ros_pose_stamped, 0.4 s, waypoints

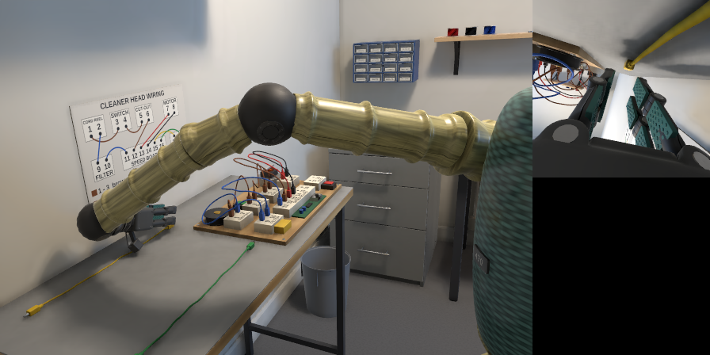R 886 -386 47, -38 -87 -31, 92 -39 -1, 30. Camera 500 701 499, 9 -95 -31, -100 -7 -6
pose: {position: {x: 0.8860, y: -0.3858, z: 0.0470}, orientation: {x: 0.674, y: 0.448, z: -0.493, w: 0.321}}
gripper: {position: 0.0301}

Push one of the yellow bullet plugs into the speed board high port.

pose: {position: {x: 0.8861, y: -0.3878, z: 0.0410}, orientation: {x: 0.674, y: 0.448, z: -0.492, w: 0.321}}
gripper: {position: 0.0231}
